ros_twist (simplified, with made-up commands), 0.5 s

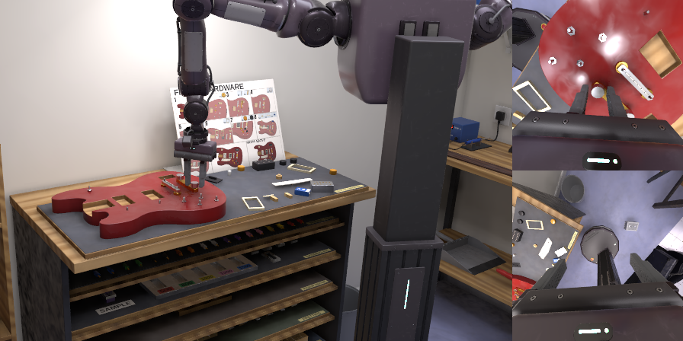R 305 -190 439, 0 1 -100, -51 -86 0, 110. L 229 491 88, 0 0 -100, 45 89 0, 31. Base. Camera -1466 696 714, 92 -21 -32, -20 -98 5

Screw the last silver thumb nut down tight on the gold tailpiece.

right_twist: {linear: {x: 0.000, y: 0.000, z: 0.000}, angular: {x: 0.00, y: 0.00, z: 0.00}}
right_gripper: {position: 0.110}
left_twist: {linear: {x: 0.002, y: -0.001, z: 0.001}, angular: {x: -0.01, y: 0.01, z: 1.98}}
left_gripper: {position: 0.031}
cmd_vel: {linear: {x: 0.000, y: 0.000}, angular: {z: 0.000}}
